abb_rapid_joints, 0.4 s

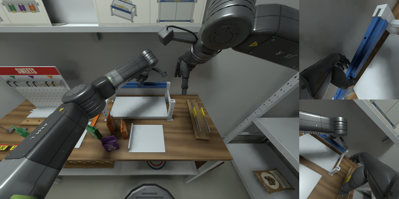R joints 122 40 -82 114 -97 94 -107, 455 -119 310, 0 0 -100, 100 0 0, 96, tips 15 -12 123, 21 106 124, 4 106 125, -13 107 122, -28 104 102. L joints 93 1 -74 50 41 -87 24, 678 62 151, -4 46 -89, -98 18 13, 41, tips 15 -19 124, 21 -75 126, 4 -74 126, -13 -74 121, -28 -76 109. Torso joints 230. Base. Head 0 37. Camera 131 -1 523, 73 0 -68, 0 -100 0
T_ROB_R: MoveAbsJ [122.3,39.5,-82.3,113.5,-97.0,94.2,-106.8], vmax, fine, tool0;
T_ROB_R: g_MoveTo 96.0;
T_ROB_R: Set_thumb [14.9,-12.0,123.1];
T_ROB_R: Set_index [21.1,105.6,124.2];
T_ROB_R: Set_middle [3.9,106.3,125.3];
T_ROB_R: Set_ring [-12.5,106.7,121.6];
T_ROB_R: Set_little [-28.2,104.4,102.2];
T_ROB_L: MoveAbsJ [92.8,1.2,-73.6,49.9,41.0,-87.5,23.8], vmax, fine, tool0;
T_ROB_L: g_MoveTo 40.9;
T_ROB_L: Set_thumb [14.9,-18.9,124.3];
T_ROB_L: Set_index [20.9,-75.3,125.6];
T_ROB_L: Set_middle [3.5,-74.3,125.8];
T_ROB_L: Set_ring [-12.7,-74.5,121.5];
T_ROB_L: Set_little [-27.6,-76.1,109.5];
Set_torso [230.3];
Set_base [0.0,0.0,0.0];
Set_head [0.0,37.2];

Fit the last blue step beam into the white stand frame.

T_ROB_L: MoveAbsJ [93.7,1.1,-73.1,49.7,41.4,-88.2,23.1], vmax, fine, tool0;
T_ROB_L: g_MoveTo 42.9;
T_ROB_L: Set_thumb [14.9,-17.2,124.3];
T_ROB_L: Set_index [21.1,-76.3,125.6];
T_ROB_L: Set_middle [3.6,-76.1,125.8];
T_ROB_L: Set_ring [-12.8,-76.9,121.5];
T_ROB_L: Set_little [-27.6,-79.0,109.5];
Set_base [0.0,-0.1,0.0];
